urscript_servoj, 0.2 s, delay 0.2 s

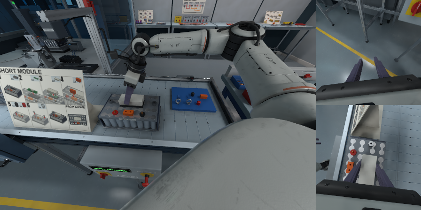R joints 105 45 -104 96 -79 65 0, 546 -165 982, 23 27 -93, 76 -65 0, 55. L joints -38 56 -36 102 125 31 -70, 234 359 585, 64 0 -77, 0 -100 0, 44. Torso joints 358. Base. Head -36 45. Camera 136 -48 1330, 57 -42 -71, -59 -81 0
servoj([1.8389, 0.7938, -1.8119, 1.6776, -1.3867, 1.1360, -0.0060]) # right
rq_move(145) # right
servoj([-0.6598, 0.9694, -0.6199, 1.7735, 2.1811, 0.5462, -1.2196]) # left
rq_move(168) # left
set_torso([0.358])
set_base([0.000, 0.000, 0.0000])
set_head([-0.6296, 0.7854])

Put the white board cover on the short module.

servoj([1.8129, 0.7947, -1.8211, 1.6820, -1.4090, 1.1084, -0.0019]) # right
rq_move(158) # right
servoj([-0.6591, 0.9696, -0.6202, 1.7734, 2.1822, 0.5461, -1.2205]) # left
set_base([0.000, 0.000, -0.0002])
